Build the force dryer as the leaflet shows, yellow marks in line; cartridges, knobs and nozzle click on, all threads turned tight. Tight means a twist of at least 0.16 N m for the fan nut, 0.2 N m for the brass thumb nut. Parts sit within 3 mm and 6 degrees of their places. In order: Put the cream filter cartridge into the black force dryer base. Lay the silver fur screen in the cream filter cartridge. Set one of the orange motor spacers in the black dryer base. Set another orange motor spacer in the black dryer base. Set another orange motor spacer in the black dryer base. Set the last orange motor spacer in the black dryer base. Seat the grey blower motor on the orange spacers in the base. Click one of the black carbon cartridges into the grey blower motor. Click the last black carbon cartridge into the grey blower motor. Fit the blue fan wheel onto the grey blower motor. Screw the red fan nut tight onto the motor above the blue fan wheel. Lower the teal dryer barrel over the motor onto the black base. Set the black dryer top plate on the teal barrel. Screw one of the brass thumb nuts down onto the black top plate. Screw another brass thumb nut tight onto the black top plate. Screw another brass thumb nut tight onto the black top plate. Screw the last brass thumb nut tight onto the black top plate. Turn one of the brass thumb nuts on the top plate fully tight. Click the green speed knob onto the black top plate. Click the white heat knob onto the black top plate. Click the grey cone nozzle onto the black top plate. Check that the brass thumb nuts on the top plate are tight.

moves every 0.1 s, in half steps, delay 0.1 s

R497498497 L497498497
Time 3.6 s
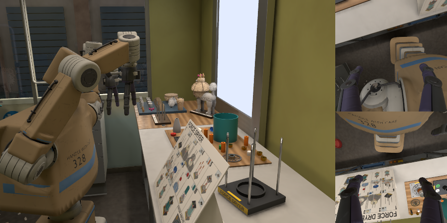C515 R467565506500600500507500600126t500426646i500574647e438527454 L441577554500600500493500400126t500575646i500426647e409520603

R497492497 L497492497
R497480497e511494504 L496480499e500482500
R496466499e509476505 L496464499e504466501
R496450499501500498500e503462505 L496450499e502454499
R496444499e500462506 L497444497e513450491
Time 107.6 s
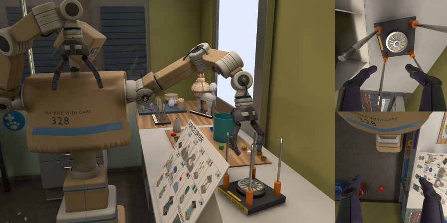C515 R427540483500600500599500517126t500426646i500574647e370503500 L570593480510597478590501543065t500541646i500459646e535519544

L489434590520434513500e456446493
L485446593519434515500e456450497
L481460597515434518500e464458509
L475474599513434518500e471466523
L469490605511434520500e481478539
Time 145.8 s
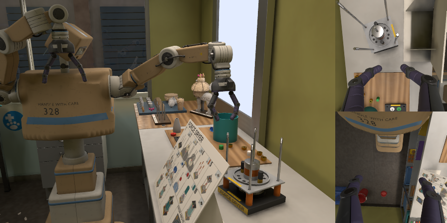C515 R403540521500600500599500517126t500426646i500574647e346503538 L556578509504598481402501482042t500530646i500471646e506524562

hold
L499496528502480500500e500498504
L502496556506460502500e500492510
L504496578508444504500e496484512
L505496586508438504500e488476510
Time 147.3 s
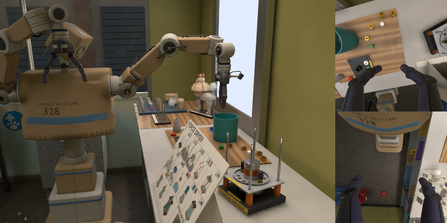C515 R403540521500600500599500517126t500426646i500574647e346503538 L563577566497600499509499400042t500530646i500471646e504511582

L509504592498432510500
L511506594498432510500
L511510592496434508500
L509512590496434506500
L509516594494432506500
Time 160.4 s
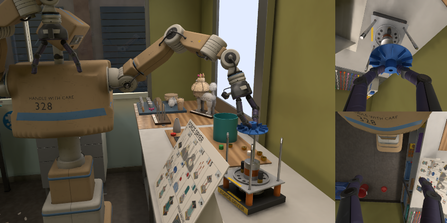C515 R408528493500600500599500517126t500426646i500574647e351490512 L574581483530590468576498565021t500518645i500481646e513508546

L496560494
L496530502
hold
L496496502
hold
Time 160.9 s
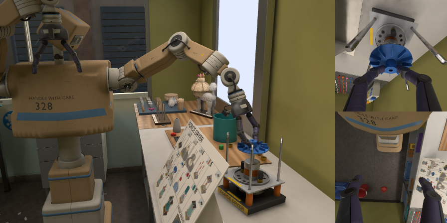C515 R408528493500600500599500517126t500426646i500574647e350490512 L574591481529590467576499565021t500518645i500481646e515512545

hold
hold
L496496504
hold
L496496504
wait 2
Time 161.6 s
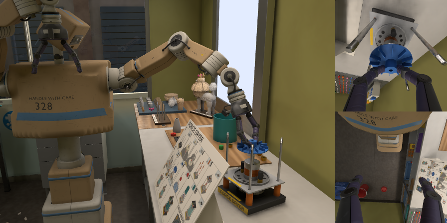C515 R408528493500600500599500517126t500426646i500574647e351490512 L574592481529590467576499565021t500518645i500481646e516512546

hold
L500502504498500502500
L502510504496500504500
L502516504496500504500
L500516502
hold
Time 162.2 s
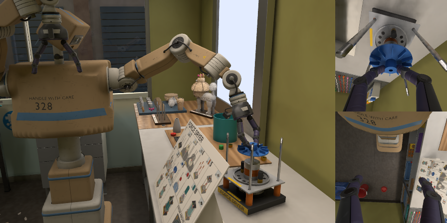C515 R408528493500600500599500517126t500426646i500574647e351490512 L575595481527590465576502565021t500518645i500481646e517515546

L496500502
hold
hold
L496518502
L496538502t500481492i500531484
L498540504
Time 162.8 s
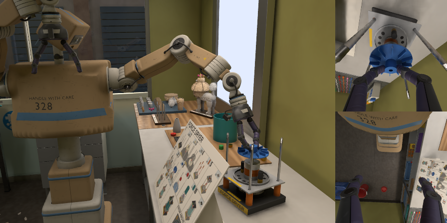C515 R408528493500600500599500517126t500426646i500574647e351490512 L575599481527590466576502565021t500518645i500481646e518517546

L498530502
L496514502
hold
hold
L498498504
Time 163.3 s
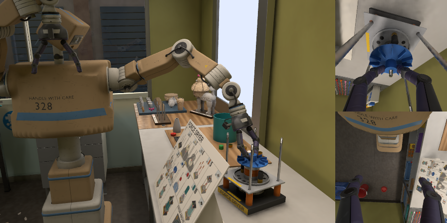C515 R408528493500600500599500517126t500426646i500574647e351490512 L575604481527590465576502565021t500518645i500481646e519519545

Lt500486495i500524490
Lt500495498i500509497
L496496502t500501500i500499500
Lt500503500i500497500
L498490502t500505500i500495500
L496462502t500506500i500494500
L494430506t500507500i500494500
L489408518502502502500t500508500i500492500e478452509
L483404537506504504500
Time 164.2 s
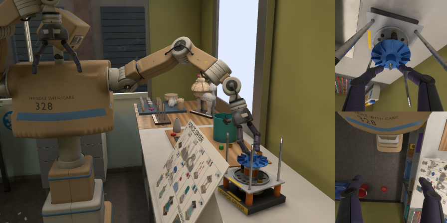C515 R408528493500600500599500517126t500426646i500574647e350490512 L575595482527590465576502565037t500527645i500473646e517513548

L472428563508506506500
L463462587512508510500t500502501
L459496601514508510500
L459516603514508510500
L457526603514510512500
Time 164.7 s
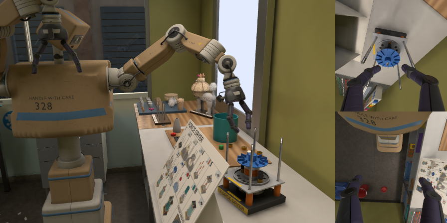C515 R408528493500600500599500517126t500426646i500574647e351490512 L567585501520594472580501560048t500533646i500468646e513503563

L455528601516510512500
L455526601516510510500
L455526603516510510500e485488540
L457528603516510510500e483488535
L457526601516508510500
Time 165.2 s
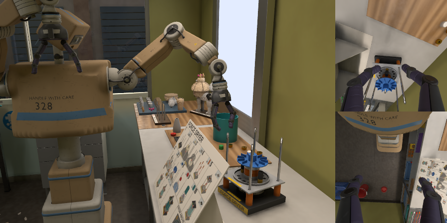C515 R408528493500600500599500517126t500426646i500574647e351491512 L556592527509598483585501553048t500533646i500468646e510500577

L457526603516508510500
L459526599516510508500
L457526601516510508500
L457526601516510508500
L457526601516510508500
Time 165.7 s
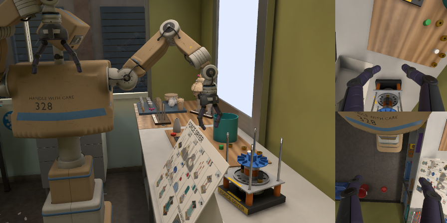C515 R408528493500600500599500517126t500426646i500574647e351491512 L545600554501600496589501546048t500533646i500468646e504498587

L457524599516510508500
L459524599518508507500
L457526601518508507500
L457526599516510506500
L457526599516510506500
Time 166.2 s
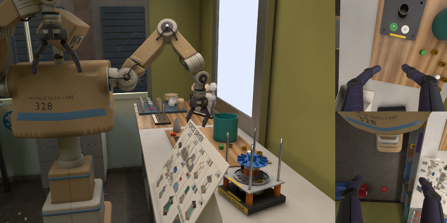C515 R408528493500600500599500517126t500426646i500574647e351491512 L535608580495599510592501538048t500533646i500468646e501497592

L457526601516510506500e502504504
L457526601518510505500
L459526597518508503500
L459526597516508504500
L457526599516510504500
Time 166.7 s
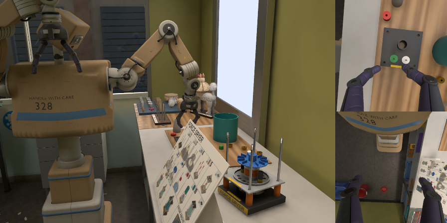C515 R408528493500600500599500517126t500426646i500574647e351491511 L524615607492596525595500530048t500533646i500468646e502499595

L457526601518510503500
L457526599518510503500
L459526597518510503500
L459528597516510504500
L461532589516508502500
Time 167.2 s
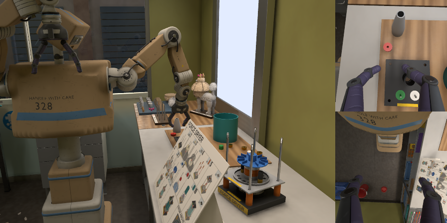C515 R408528493500600500599500517126t500426646i500574647e351491511 L513623633491591540598500521048t500533646i500468646e505506601

L472542563512506502500
L485546534e523552519
L496530510e514534512
L498510502e506514504
Le502504500
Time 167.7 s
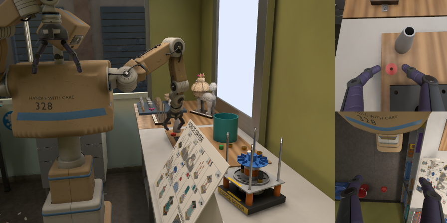C515 R408528494500600500599500517126t500426646i500574647e351491511 L509633645492588546598500518048t500533646i500468646e508515605

hold
L498500500t500499500
L498514498t500494499i500508499
L498528496t500497500i500503500
L500536496t500492498i500511498
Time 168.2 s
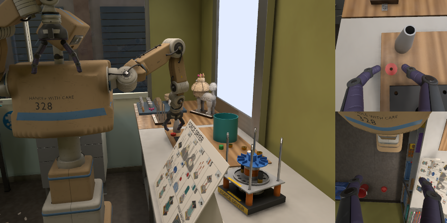C515 R408528493500600500599500517126t500426646i500574647e351491511 L508635644492588546598500518042t500530646i500471646e510518605

L498532498t500501500i500499501
L498518500
hold
hold
Lt500496500i500504500
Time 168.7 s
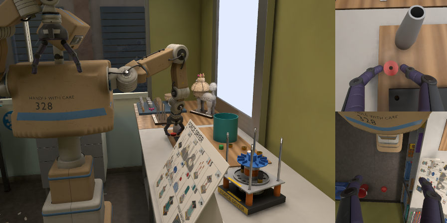C515 R408528493500600500599500517126t500426646i500574647e351491511 L509640644492588546598500518040t500529646i500473646e512523605

hold
Lt500496500i500505500
Lt500496500i500505500
Lt500496500i500505500
Lt500496500i500505500
